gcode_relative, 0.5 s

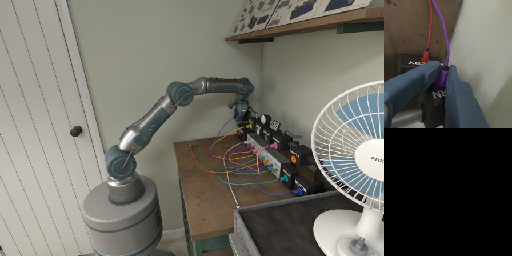R 693 338 154, 0 53 -85, -1 85 53, 16. Base. Camera 268 -860 568, 11 93 -35, 99 -14 -7

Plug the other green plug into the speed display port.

G91 G1 X-9.6 Y-15.1 Z27.8 A-0.3 B-1.5 C2.0 S15.5
